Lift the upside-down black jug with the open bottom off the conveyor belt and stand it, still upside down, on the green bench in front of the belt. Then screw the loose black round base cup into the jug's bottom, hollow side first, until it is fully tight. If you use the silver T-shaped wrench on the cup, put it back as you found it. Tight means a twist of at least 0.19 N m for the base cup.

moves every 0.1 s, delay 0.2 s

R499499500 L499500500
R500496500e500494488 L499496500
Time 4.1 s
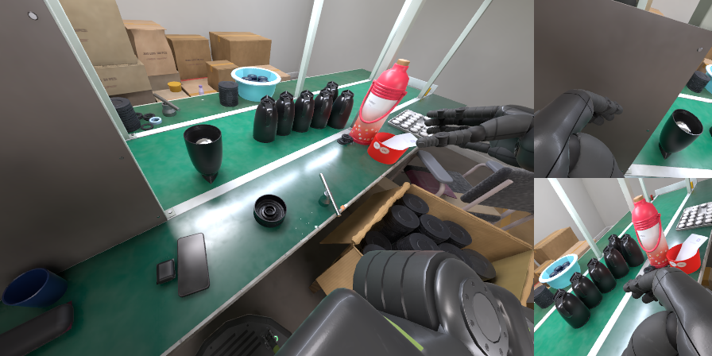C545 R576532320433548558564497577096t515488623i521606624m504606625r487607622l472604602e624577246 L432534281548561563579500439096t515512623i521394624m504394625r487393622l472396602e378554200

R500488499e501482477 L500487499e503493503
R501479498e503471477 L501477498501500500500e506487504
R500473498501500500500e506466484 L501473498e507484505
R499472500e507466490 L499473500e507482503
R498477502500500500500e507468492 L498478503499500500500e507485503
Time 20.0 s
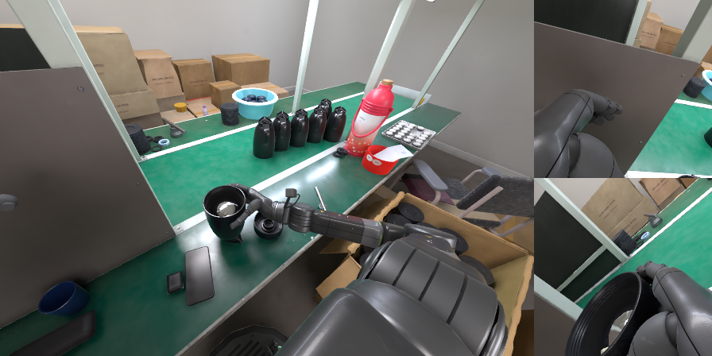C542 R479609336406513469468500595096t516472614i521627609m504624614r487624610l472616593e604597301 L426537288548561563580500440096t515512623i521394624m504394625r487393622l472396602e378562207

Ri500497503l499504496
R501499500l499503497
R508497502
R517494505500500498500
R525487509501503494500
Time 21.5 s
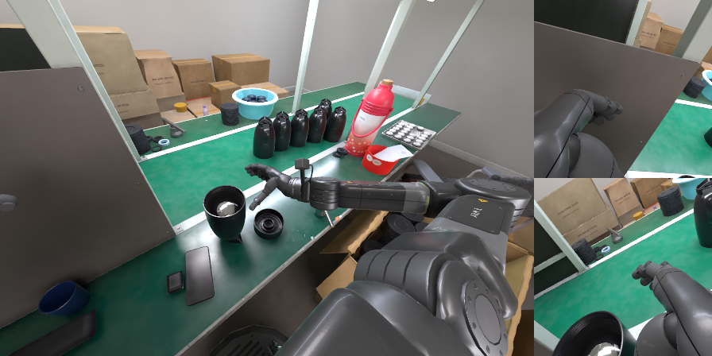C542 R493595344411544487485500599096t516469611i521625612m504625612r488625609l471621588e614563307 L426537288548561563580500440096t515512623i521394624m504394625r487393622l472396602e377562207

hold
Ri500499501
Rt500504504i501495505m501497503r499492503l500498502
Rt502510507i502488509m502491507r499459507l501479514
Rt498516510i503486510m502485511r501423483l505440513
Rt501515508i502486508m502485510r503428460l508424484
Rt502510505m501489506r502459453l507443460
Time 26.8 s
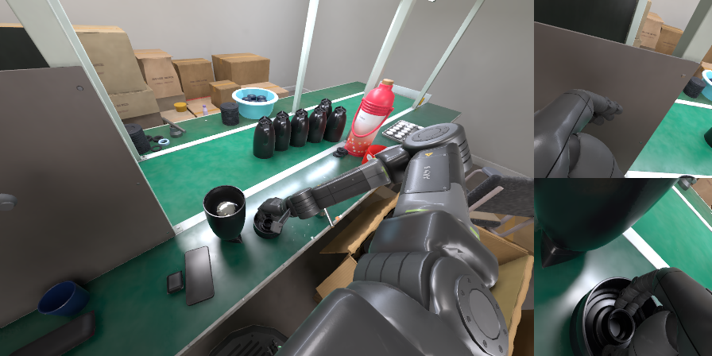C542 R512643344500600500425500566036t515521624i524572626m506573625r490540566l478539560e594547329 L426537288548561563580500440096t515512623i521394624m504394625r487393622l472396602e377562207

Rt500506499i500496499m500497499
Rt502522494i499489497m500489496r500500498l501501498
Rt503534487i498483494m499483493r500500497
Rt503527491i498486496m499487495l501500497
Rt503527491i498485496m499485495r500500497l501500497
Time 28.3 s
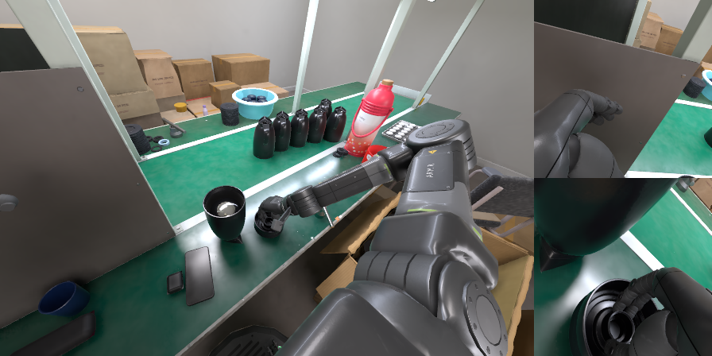C542 R512638344500600500425500566030t515524624i524568625m506571625r490541557l479541552e595544328 L426537288548561563580500440096t515512623i521394624m504394625r487393622l472396602e377562207

R500462500495500504500t503531489i497484495m500484494r500502499e504463487
R500464501494500505500t503535486i497482494m500482493l500501500e492448490
R501464502491500507500t504537485i497481493m500481492
R502462501488500510500i498481494
R502461502486500512500t504536485
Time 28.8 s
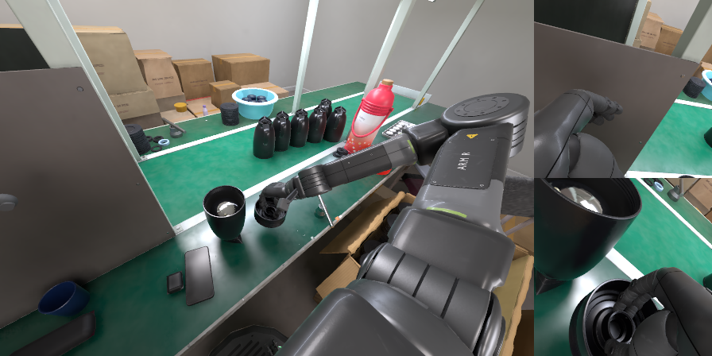C542 R512620344493599491425501566030t515525624i523568625m507571625r490543556l478542551e596525322 L426537288548561563580500440096t515512623i521394624m504394625r487393622l472396602e377562207

R502461503485501514500t504538484i497480494
R501462504485501514500e445441486
R500463502485500514500e462463487
R501465500484499514500e484482490
R502466500484499514500e501495492
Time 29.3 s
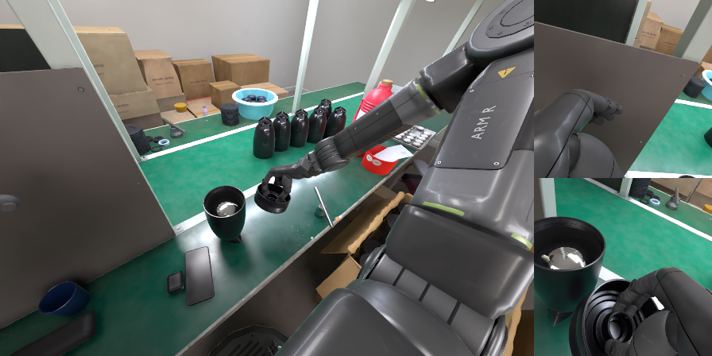C542 R513602345472591469426500567030t514525624i523568625m507571625r490543556l478542551e577496314 L426537288548561563580500440096t515512623i521394624m504394625r487393622l472396602e378562207

R501469500484499514500e511503496
R497472499484500514500e516509500
R494477499484500513500e518514504 L505502503501500499500
R491480498484500513500e520519507 L511507508502501498500
R488484498484500514500t506538484m498480492e518522510 L521515516504501497500
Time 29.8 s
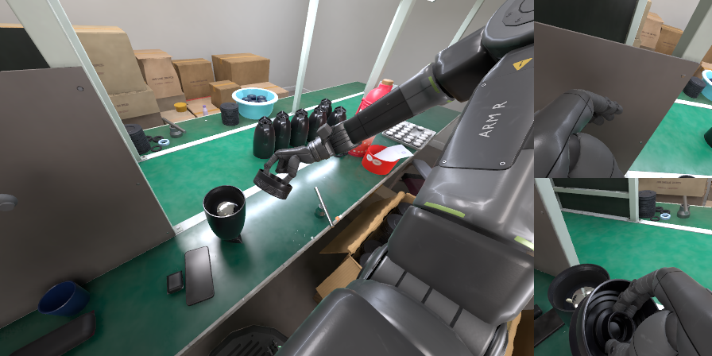C542 R511587344454572448425500566030t514525624i523568625m507571625r490543556l478542551e581497312 L426537288548561564580500440096t515512623i521394624m504394625r487393622l472396602e377562207

R486487497485500514500 L528520522506501496500
R485490497485500514500 L534524526507501495500
R483491496485500514500 L538527529507502494500
R482494495484500514500 L541528531507502493500
R481495495485500514500 L542528531508502493500
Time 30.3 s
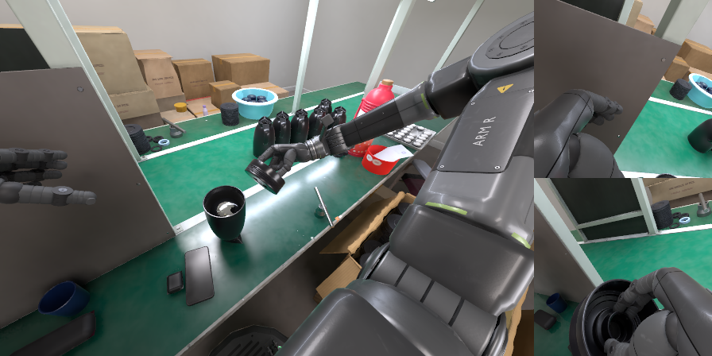C542 R504581342441544432425500566029t516525624i523568626m505570625r490543556l478542551e587508318 L440547299553551567578500438096t515512623i521394624m504394625r487393622l472396602e382571219

R481496494485500514500 L541528531508502493500
R480496494485500513500 L540528530508502494500
R480496493485501513500 L537527528508502494500e528533521
R479496494485501513500 L535525525507501494500e527530517
R480496493485500514500t503538484 L530521522506501495500
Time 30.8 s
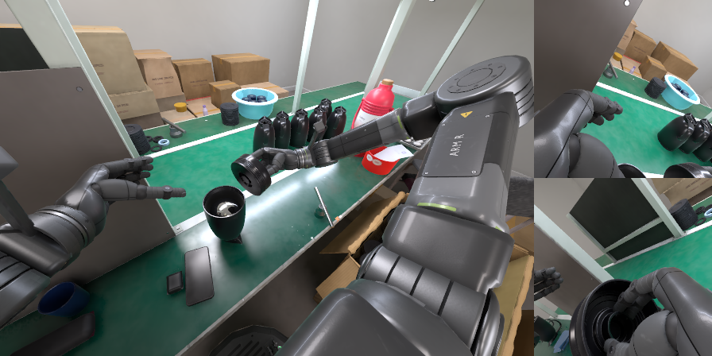C542 R495578339435512425425500566029t516525624i523568626m505570625r490543556l478542551e589523325 L460560314560537571576500435096t515512623i521394624m504394625r487393622l472396602e395588232

R480495493485500514500 L526517519505501496500
R481496494486501512500 L520514515504501497500
R483496494487501511500e481514515 L515510511504501497500
R488498495491500508500 L510506506
R493498496495500504500 L504503502
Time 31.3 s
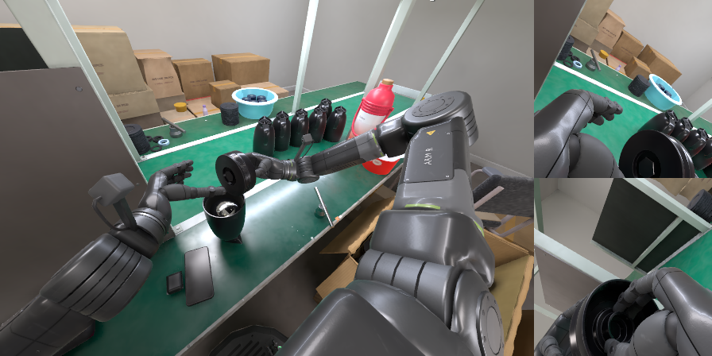C542 R485575337435480426425500566029t515525624i523568626m505570625r490543556l478542551e585535333 L472568324564527572575500434096t515512623i521394624m504394625r487393622l472396602e405599237

hold
hold
hold
hold
hold
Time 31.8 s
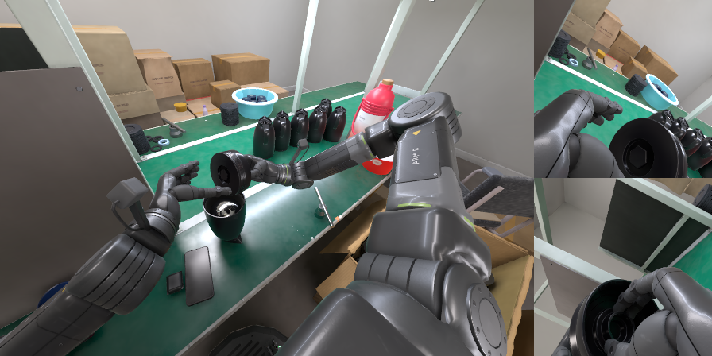C542 R484574337436474427425500566029t515525624i523568626m505570625r490543556l478542551e582535334 L473569325564526572575500434096t515512623i521394624m504394625r487393622l472396602e406600237

L499498498
R499499498 L499497498
Rt502538484
hold
L500499498
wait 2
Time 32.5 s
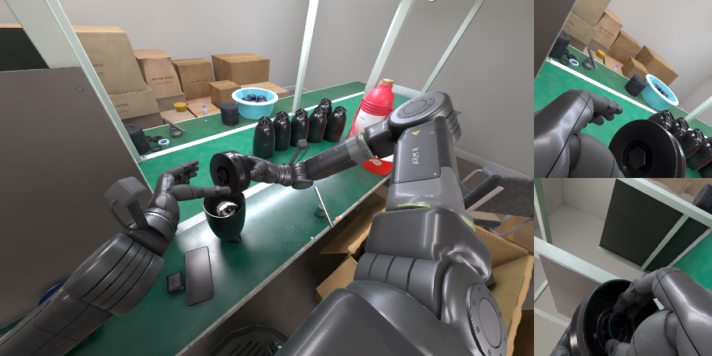C542 R484575337436474427425500566029t514525624i523568625m505570625r490543556l478542551e582535334 L473568324564526572575500434096t515512623i521394624m504394625r487393622l472396602e406600237

Lt500504499i500495498m500498499
Lt498512494i500491495m500491495r500495497l500498498
Lt501519489i500480487m500483489r500487492l499491494
Lt501519486i500480485m500482487r500483489l499487490
Lt502513489i500485488m500488491r500483487l497481483
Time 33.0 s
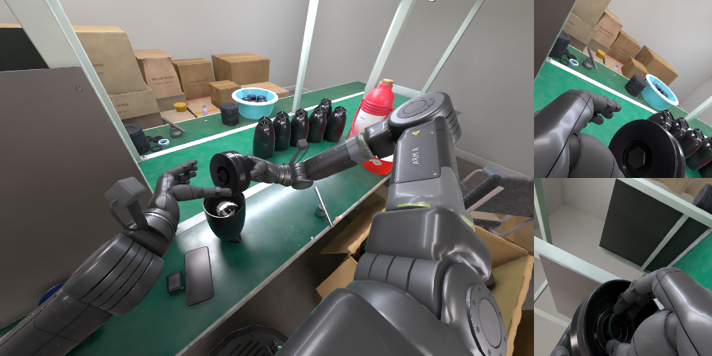C542 R484575336436474427425500566029t513525624i523568625m505570625r490543556l478542551e582535334 L473568324564526572575500434096t514523618i521385620m504385620r487388618l472394601e406600237

Lt499506494i500493493m500491493
Lt497502497m500495496r500493494
Lt499501498l500497496
L501500500t501498502i500506505m500505504r500503503l502504504
L506504506t501492507i500512509m500511509r500510508l503509509
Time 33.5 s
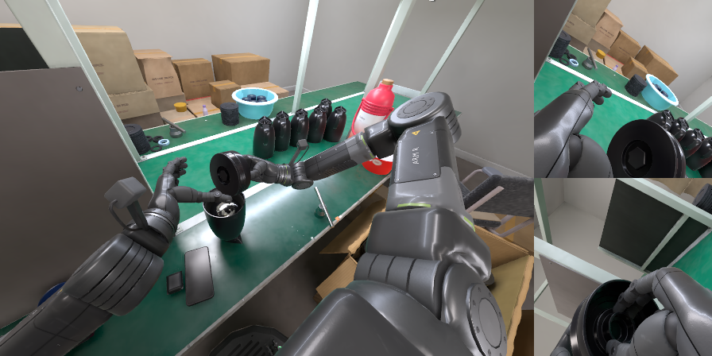C542 R484575337436474427425500566029t513525624i523568625m505570625r490543556l478542551e582535334 L473568324564526572575500434096t514536607i521370607m504370609r487370605l469376585e406600237

L512508512t501488510i500512510m500512510r500512510l501505506e512503510
L517510517500499500500t500489508i500506504m500505504r500505504l500504504e516504514
Rt505538484i498480493m501481492 L518510519t500495504i500501500r500504503e518503515
L516508517t500497501i500506502m500503501e517503513
L512505512t500506496i500502501m500503501e513502510
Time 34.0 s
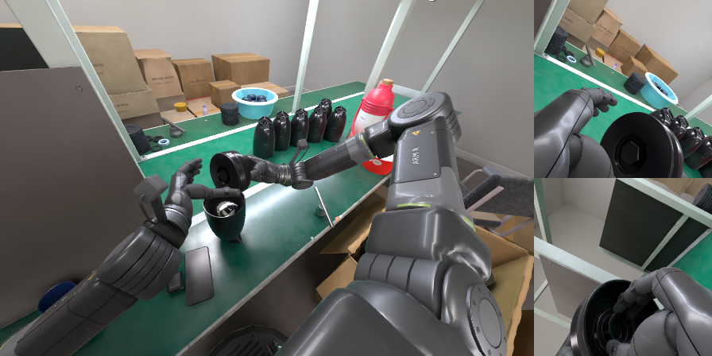C542 R484575337436474427425500566029t513525624i523568625m505570625r490543556l478542551e582535334 L479572331564526573575500434096t515523617i521382617m504380617r487380614l472386595e411601241

L506502506t500501499
Lt500494502i499500500m500502500
Lt500479508i500508503m500505502
Lt500499501i500499500m500499501
Lt500496502i500501501m500500501
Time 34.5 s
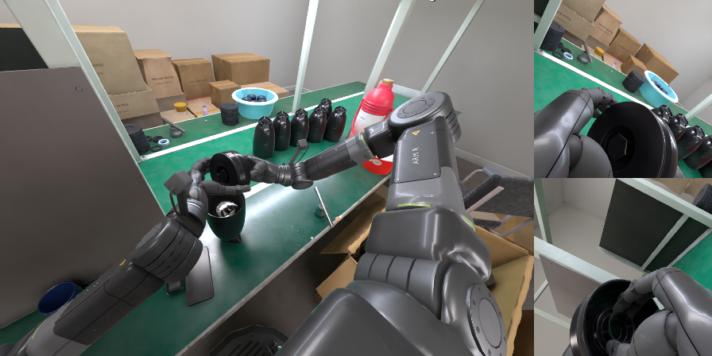C542 R484575336436474427425500566029t513525624i523568625m506571625r490543556l478542551e582535334 L482574334564526573575500434096t515518619i520387618m504385619r487382615l472386595e414602244

Lt501510496i500495498m500497499
Rt506538484 Lt500503499i500500501m500503502r500504502l500503503
Lt500500501i500502502m500504503r500505503l500505504
Lt499497502i500504503m500505503r500505503
Li500506504m500505503r500504503l500504503
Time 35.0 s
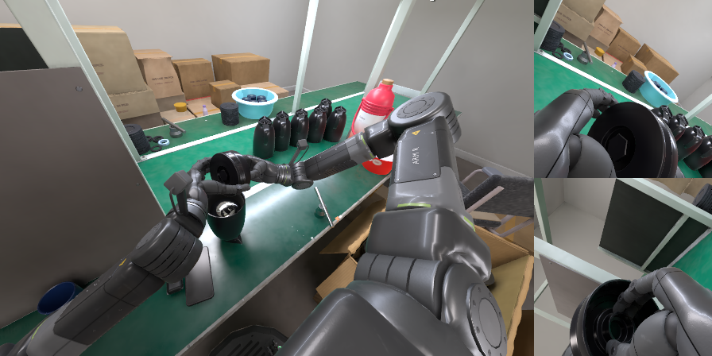C542 R484575336436474427425500566029t514525624i523568625m506571625r490543556l478542551e582535334 L482574334563526573575500434096t515520619i521386619m504386621r487385617l472389597e414602244

Lt500496502i500501500m500505502r500504503l500506504
Lt500495503i500501500m500505503r500505503l500507504
Lt501500500i500502500m500505502r500506502
Lm500504501r500506501
Rt507539484 Lt500496501i500505502m500501500r500506500
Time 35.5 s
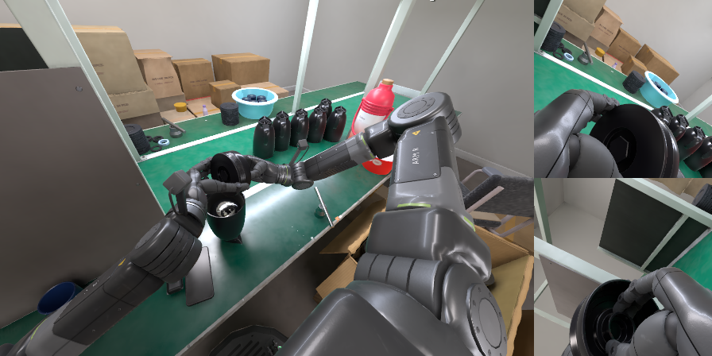C542 R484575337436474428425500566029t514524624i523568625m506570625r490543556l478542551e582536334 L481574334563526573576500434096t515519620i521386620m504393625r488393621l472398603e414602244

Lt500485505i500512505m500501500l500501501
Lt499478506i500515505m500503500
Lt499473507i499517506m500506501r500501500
Lt499475506i499515505r500505501
Lm500507501
